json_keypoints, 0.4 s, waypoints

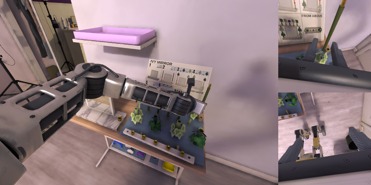R 388 -300 413, 0 0 -100, 0 -100 0, 110. L 614 -65 164, 81 -37 -45, -41 -91 0, 32. Base. Head 21 35. Camera 122 32 513, 77 29 -57, 36 -93 0
{"right": {"points": [387.5, -300.3, 533.4, 387.5, -235.5, 413.3, 387.5, -365.5, 413.5]}, "left": {"points": [516.1, -21.7, 218.6, 603.2, -89.3, 164.4, 624.4, -41.7, 164.2]}, "base": [0.0, 0.0, 0.000], "head": [0.367, 0.610]}

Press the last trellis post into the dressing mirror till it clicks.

{"right": {"points": [387.5, -300.4, 533.3, 387.5, -235.5, 413.3, 387.5, -365.5, 413.3]}, "left": {"points": [533.1, -44.8, 215.2, 617.8, -115.4, 161.0, 640.7, -68.6, 160.9]}, "base": [-0.1, 0.0, 0.000], "head": [0.365, 0.610]}
